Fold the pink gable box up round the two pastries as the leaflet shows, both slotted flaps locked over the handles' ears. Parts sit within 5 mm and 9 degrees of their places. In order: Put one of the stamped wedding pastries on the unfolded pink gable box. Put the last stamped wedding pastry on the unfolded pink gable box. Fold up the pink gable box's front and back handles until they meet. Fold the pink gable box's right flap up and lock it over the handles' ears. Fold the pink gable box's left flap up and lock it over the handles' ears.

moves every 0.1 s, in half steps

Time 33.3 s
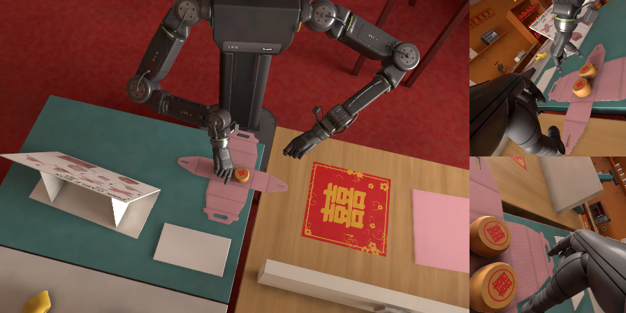C565 R501819377478595479545491411049t513495605i513577605m505536562r492534555l482533550e432783439 L561804392474595483581531550023t513485590i514436591m505463563r492466556l482467550e646751457

R489504447513502492500t500511492i500491488e506482473 L459528542504496497500
R486506427519502489500t500511487i500492489 L445538556503496495500
R484506411522502487500t500510489i500492494 L436544563503494495500
R483506405524504486500t500510493i500497497 L433544568503494495500
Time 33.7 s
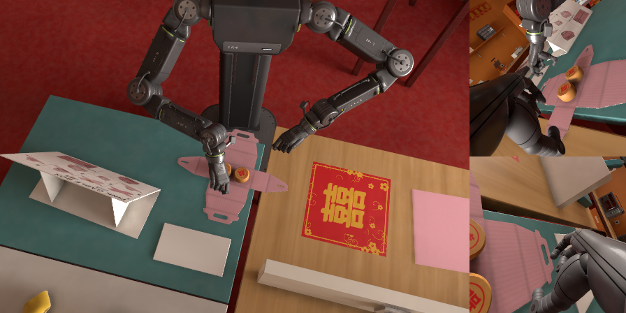C565 R499821364483598491543499410029t513510592i513566592m505536562r492534555l482533550e434780434 L552811401477596485580528553023t513485590i514436591m505463563r492466556l482467550e644758457

R482508404524504486500t500503497i500497499 L433544568503494495500
R483508405524502485500t500503499i500499500 L433544570501494496500
R483512409524502485500t500504499i501495499m500500499r500500499 L433544568501494496500
R485518419522502487500t500502500i500499500m501500500r499500500 L433546570501494496500
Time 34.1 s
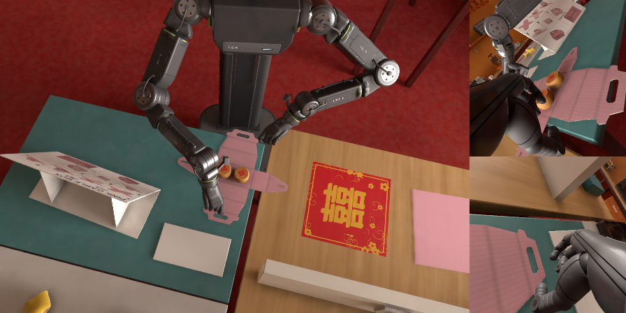C565 R496823348492599506542509410022t513515590i514563591m505536562r492534555l482533550e441776425 L541819413480597486579525557023t513485590i514436591m505463563r492466556l482467550e638771459

R488526441515502492500t500504500i500495499m500500499r500500499 L433546568503492495500
R493534463507502495500t500499501i499501501m500500501r500500501 L433546568503494495500
R496540482 L436544565503494495500
R497544496 L445544556
